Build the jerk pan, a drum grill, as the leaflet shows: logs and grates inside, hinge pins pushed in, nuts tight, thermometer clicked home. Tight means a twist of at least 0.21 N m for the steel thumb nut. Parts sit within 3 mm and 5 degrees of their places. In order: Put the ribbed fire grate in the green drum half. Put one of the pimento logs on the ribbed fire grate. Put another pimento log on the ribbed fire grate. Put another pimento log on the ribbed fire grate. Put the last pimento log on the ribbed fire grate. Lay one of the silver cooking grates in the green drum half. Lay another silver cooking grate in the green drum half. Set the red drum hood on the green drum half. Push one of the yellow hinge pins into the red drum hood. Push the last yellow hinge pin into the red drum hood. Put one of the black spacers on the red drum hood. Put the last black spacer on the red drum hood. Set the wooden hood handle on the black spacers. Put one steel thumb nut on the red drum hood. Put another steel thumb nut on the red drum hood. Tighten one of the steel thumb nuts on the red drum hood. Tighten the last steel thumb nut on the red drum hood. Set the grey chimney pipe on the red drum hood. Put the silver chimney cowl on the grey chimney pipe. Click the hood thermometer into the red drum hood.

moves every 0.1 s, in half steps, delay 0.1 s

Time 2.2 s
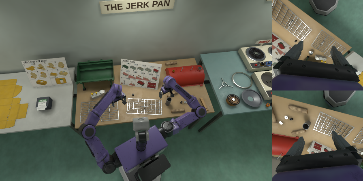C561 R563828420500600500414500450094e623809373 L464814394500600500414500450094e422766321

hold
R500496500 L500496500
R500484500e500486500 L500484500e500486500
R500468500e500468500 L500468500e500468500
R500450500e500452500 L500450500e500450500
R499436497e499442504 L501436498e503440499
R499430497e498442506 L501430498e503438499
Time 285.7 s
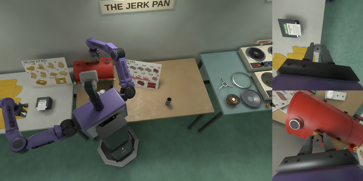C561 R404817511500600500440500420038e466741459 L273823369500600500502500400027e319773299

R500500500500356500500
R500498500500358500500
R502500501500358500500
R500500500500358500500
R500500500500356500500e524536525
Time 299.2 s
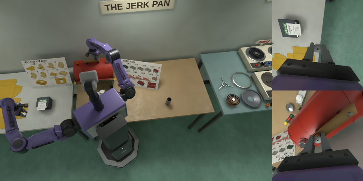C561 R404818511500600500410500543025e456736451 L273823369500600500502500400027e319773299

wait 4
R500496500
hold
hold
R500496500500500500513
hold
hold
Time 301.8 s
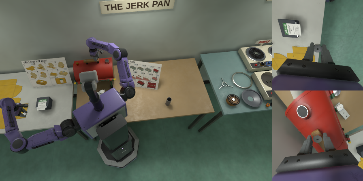C561 R404817511500600500495500400038e470745463 L273823369500600500502500400027e319773299

R500500500500358500500e525532523
R500500500500356500500
R500500500500356500500
R502500501500356500500
R502500501500358500500e519534518
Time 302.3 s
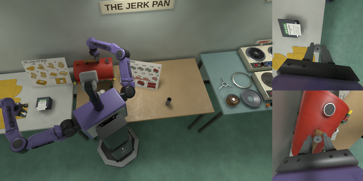C561 R404817511500600500580500441038e474751467 L273823369500600500502500400027e319773299

R501500498500358500500
R500500500500358500500
R500500500499358502500
R502500501499356502500e513534516
R500500500499358502500
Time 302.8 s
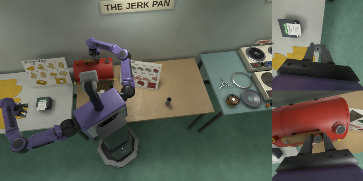C561 R404817511500600500594500534038e477758470 L273823369500600500502500400027e319773299

R502500501502360501500
R500500500502370501500
R500500500500388500500e505528509
R500500500500414500500
R500498500500446500500
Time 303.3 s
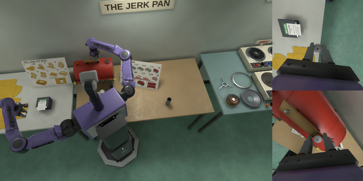C561 R404817511500600500532500595038e478763472 L273823369500600500502500400027e319773299

hold
R501500498500490500500
hold
hold
R500500500500500500462
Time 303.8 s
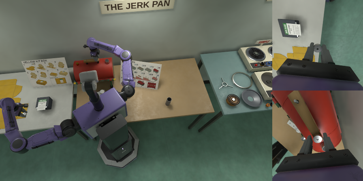C561 R404817511500600500515500599038e479764473 L273823369500600500502500400027e319773299

hold
hold
hold
R500500500500504500500
R500500500500520500500
R500500500500542500500
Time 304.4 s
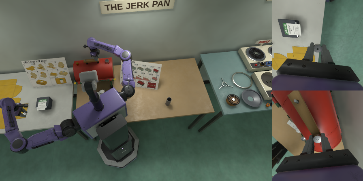C561 R404817511500600500516500599027e479764472 L273823369500600500502500400027e319773299

R500500500500574500500
R500500500500602500500
R500500500500624500500e495476491
R500500500500636500500
R500500500500640500500
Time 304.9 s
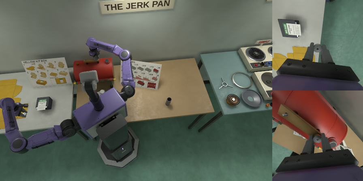C561 R404817511500600500568500573027e478760471 L273823369500600500502500400027e319773299

R500498500500642500500
R500498500500642500500e491470485
R500498500500644500500
R500498500500644500500
R500498500500644500500
